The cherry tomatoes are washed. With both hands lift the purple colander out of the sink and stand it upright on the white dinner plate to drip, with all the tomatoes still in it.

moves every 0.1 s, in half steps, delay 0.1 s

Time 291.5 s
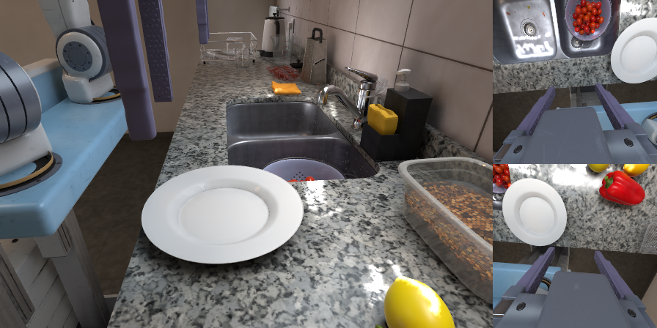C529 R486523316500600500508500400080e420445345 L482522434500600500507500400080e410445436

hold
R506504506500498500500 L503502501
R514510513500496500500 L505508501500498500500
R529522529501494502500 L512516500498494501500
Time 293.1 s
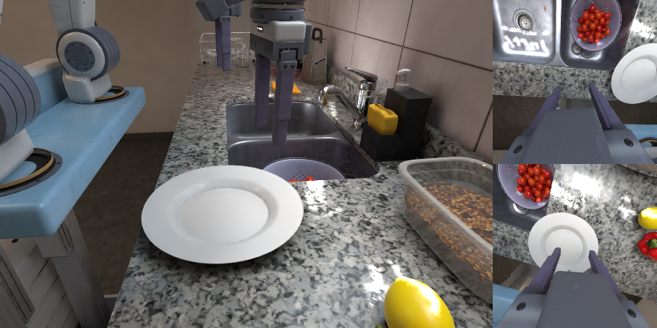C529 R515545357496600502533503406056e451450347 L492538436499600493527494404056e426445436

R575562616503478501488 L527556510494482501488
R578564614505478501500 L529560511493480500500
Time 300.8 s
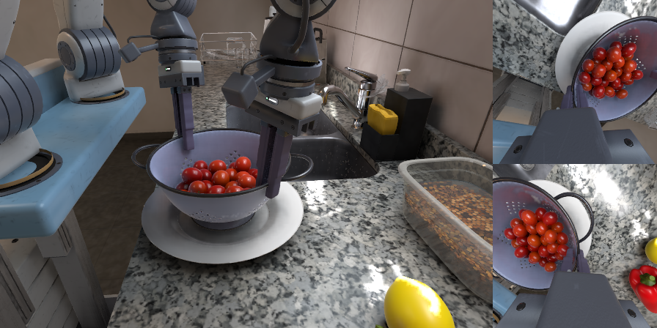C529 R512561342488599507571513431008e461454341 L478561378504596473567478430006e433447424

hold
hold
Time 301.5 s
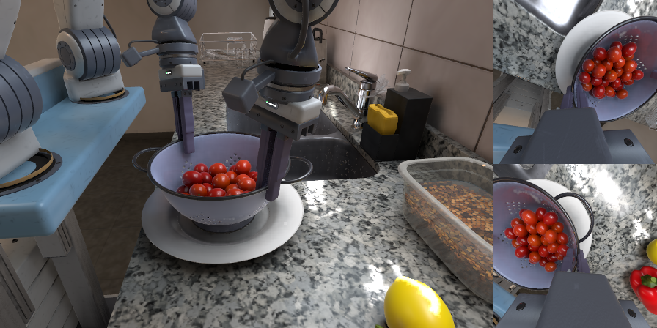C529 R512562342488599507571513431008e462454341 L478563378504596473567478430006e434448424

hold
hold
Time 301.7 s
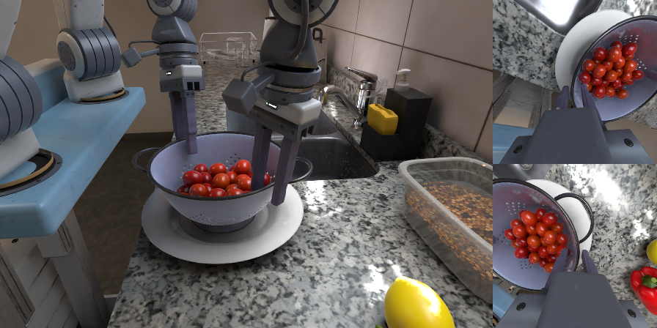C529 R512562343489599507570513430033e461454341 L478563378503596473567478429032e435448423

R502492499 L498494501
R503484498 L499484503
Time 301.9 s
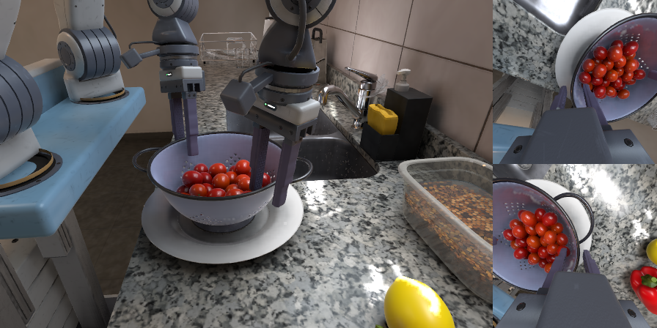C529 R512562343489599506570512430033e461454342 L478563378503597474567479428032e435448423

R503468498 L498468508
R505452497 L498452513
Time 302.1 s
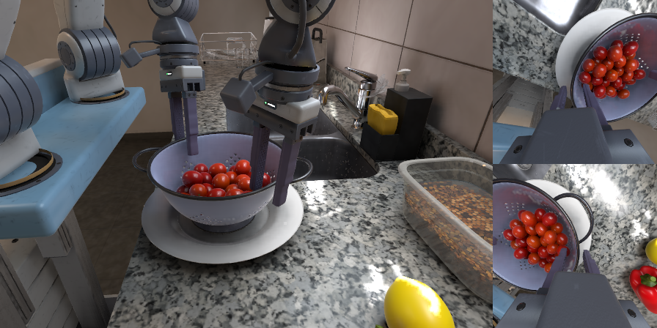C529 R512562342490599506570512430033e461454342 L478563378502597474567479428032e435448423

R505436497 L498438517
R507422496 L498426520
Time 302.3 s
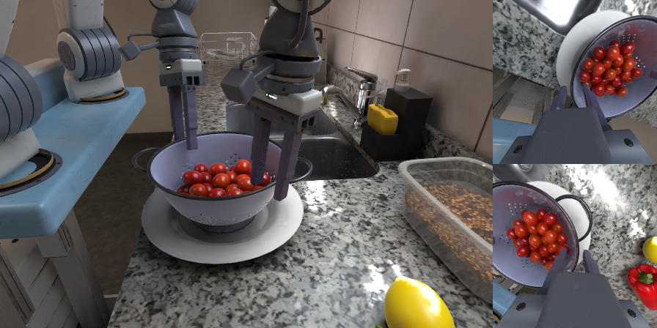C529 R512559342490599506570512430033e459453342 L477560379502597474566479428032e432447425

R509416495500500500540 L499418522501500502540
R509412495500500500540 L499414522501500502540
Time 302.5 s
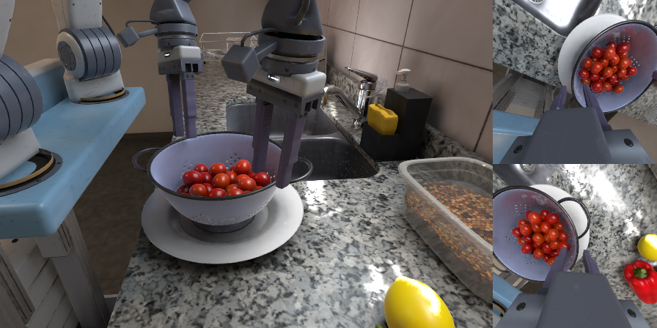C529 R513553342490599506570512430033e457452342 L477554380502597474566479428032e428446428

R509420495500500500533 L498422520501500502539
R505434497 L498438517
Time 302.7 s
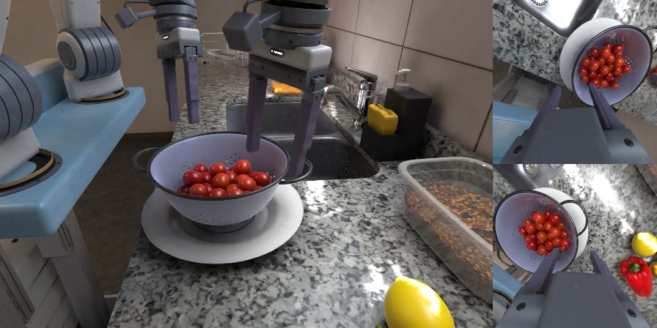C529 R514546342490599506570511430073e454451342 L477548382502597474567480428070e424445431

R503456498 L498458513
hold
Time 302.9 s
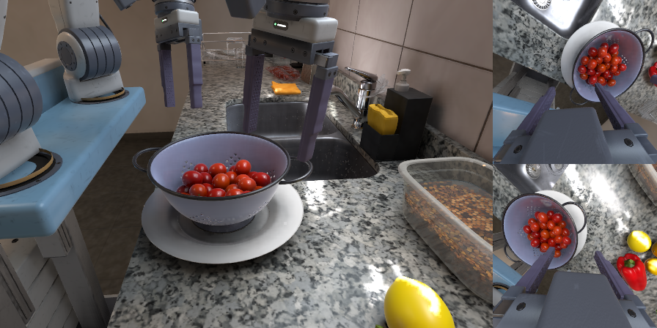C529 R514540341490599506570511430080e453450342 L477542383502597475567480428079e421445433

L499490503
hold
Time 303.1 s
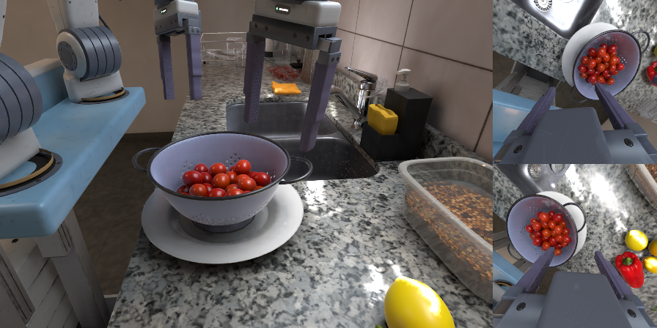C529 R515538341490599506570511430080e452450342 L477539384502597475567480428079e420445434

R500498500
hold
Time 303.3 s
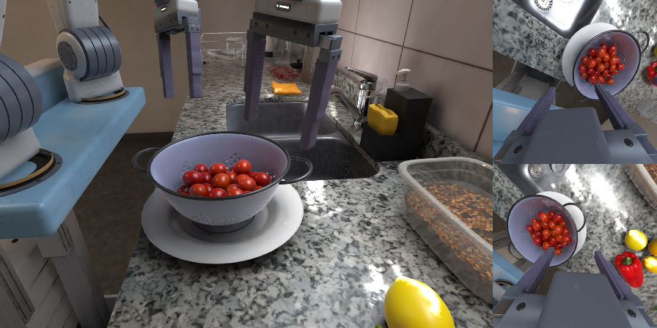C529 R515538341490599506570511430080e452450342 L477539384502597475567480428079e419445434

hold
hold
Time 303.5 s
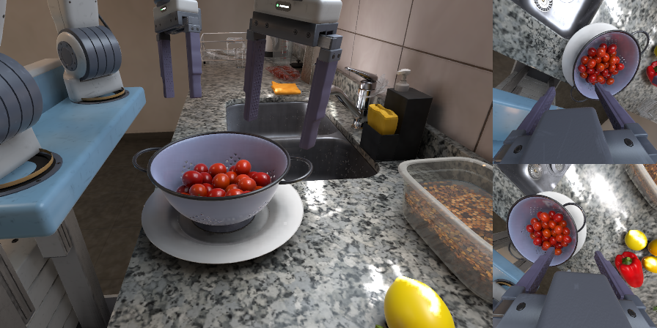C529 R515538341490599506570511430080e452450342 L477539384502597475567480428079e419445434

hold
hold
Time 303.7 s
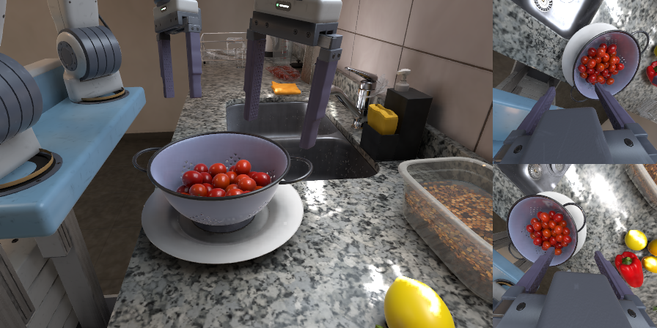C529 R515537341490599506570511430080e452450342 L477539384502597475567480428079e419445434

hold
hold
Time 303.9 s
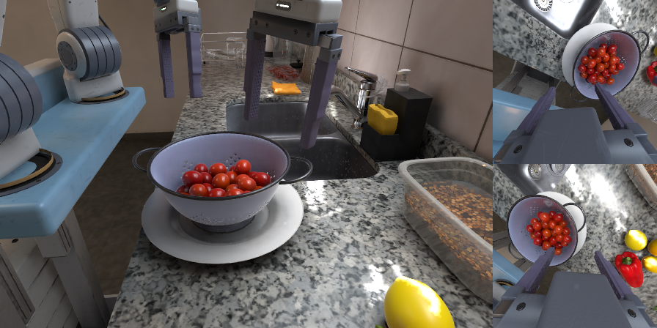C529 R515537341490599506570511430080e452450342 L477539384502597475567480428079e419445434

done
